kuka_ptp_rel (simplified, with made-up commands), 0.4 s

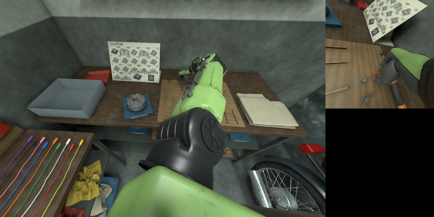R joints -54 85 34 47 102, 224 -772 54, 0 4 -100, 94 -33 -2, 14, tips 15 27 124, 15 67 126, 6 43 74, -10 40 66. Torso joints 721. Base. Head -66 52. Camera 80 -69 619, 25 -56 -79, -91 -41 0

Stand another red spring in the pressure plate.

PTP_REL {A1 -0.03, A2 -0.56, A3 0.88, A4 -2.88, A5 1.10}
GRIP(14.0)
SET_torso({t1 4.4})
